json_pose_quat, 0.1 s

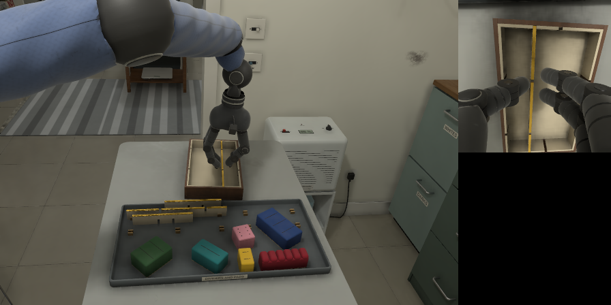R 874 46 84, -8 2 -100, -95 29 8, 13, tips 0 -18 176, 15 17 178, -15 17 178. Base. Camera 574 -820 677, 29 80 -53, 95 -31 6
{"arm": {"position": [0.874, 0.046, 0.084], "rotation": [0.025, 0.597, -0.801, -0.033], "gripper": 0.013, "thumb": [0.000, -0.018, 0.176], "index": [0.015, 0.017, 0.178], "middle": [-0.015, 0.017, 0.178]}, "base": [0.000, 0.000, 0.000]}

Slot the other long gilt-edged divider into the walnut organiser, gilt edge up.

{"arm": {"position": [0.859, 0.029, 0.114], "rotation": [0.022, 0.510, -0.859, -0.036], "thumb": [0.000, -0.017, 0.176], "middle": [-0.015, 0.016, 0.178]}}
